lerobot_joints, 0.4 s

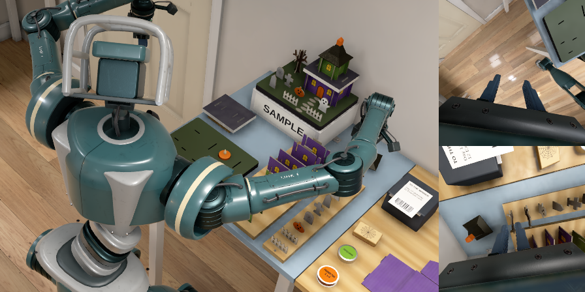R joints 101 43 -108 57 -77 85 -70, 583 -388 97, 1 0 -100, -99 14 0, 16. L joints 96 57 -77 94 95 -108 -16, 470 314 198, 0 -1 -100, -82 -57 1, 48. Torso joints 328. Base. Camera -681 -666 1320, 61 36 -71, 58 -81 9
{"right_j1.pos": 100.7, "right_j2.pos": 43.4, "right_j3.pos": -108.4, "right_j4.pos": 56.6, "right_j5.pos": -77.3, "right_j6.pos": 84.9, "right_j7.pos": -70.4, "right_grip.pos": 15, "left_j1.pos": 95.9, "left_j2.pos": 56.5, "left_j3.pos": -76.5, "left_j4.pos": 93.9, "left_j5.pos": 95.2, "left_j6.pos": -108.0, "left_j7.pos": -16.4, "left_grip.pos": 43, "t1.pos": 327.6, "forward.pos": 0.0, "left.pos": 0.0, "turn_left.pos": 0.0}

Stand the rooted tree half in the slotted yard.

{"right_j1.pos": 97.4, "right_j2.pos": 43.7, "right_j3.pos": -108.6, "right_j4.pos": 57.1, "right_j5.pos": -78.0, "right_j6.pos": 81.4, "right_j7.pos": -70.2, "right_grip.pos": 15, "left_j1.pos": 95.9, "left_j2.pos": 56.6, "left_j3.pos": -76.5, "left_j4.pos": 93.9, "left_j5.pos": 95.2, "left_j6.pos": -108.0, "left_j7.pos": -16.4, "left_grip.pos": 43, "t1.pos": 327.7, "forward.pos": -0.1, "left.pos": 0.1, "turn_left.pos": 0.0}
